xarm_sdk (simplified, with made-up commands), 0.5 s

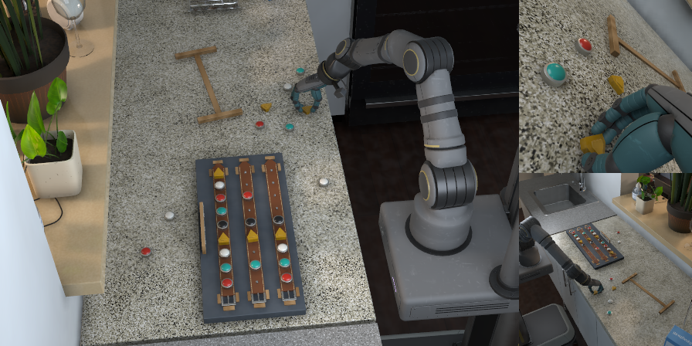R 309 -442 12, 0 -1 -100, 95 -32 0, 19, tips 13 24 104, 20 54 105, 6 55 105. Base. Camera 512 1194 1481, -3 -69 -72, -100 7 -3
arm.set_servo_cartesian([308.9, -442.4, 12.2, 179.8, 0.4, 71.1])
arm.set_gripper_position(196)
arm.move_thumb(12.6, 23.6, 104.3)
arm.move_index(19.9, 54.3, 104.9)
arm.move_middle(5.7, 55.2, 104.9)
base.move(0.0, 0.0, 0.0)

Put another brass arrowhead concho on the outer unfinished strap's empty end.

arm.set_servo_cartesian([316.3, -427.6, 26.1, 179.7, 0.4, 74.6])
arm.set_gripper_position(2)
arm.move_thumb(14.1, 37.8, 100.9)
arm.move_index(18.8, 47.6, 103.7)
arm.move_middle(4.9, 47.9, 102.4)
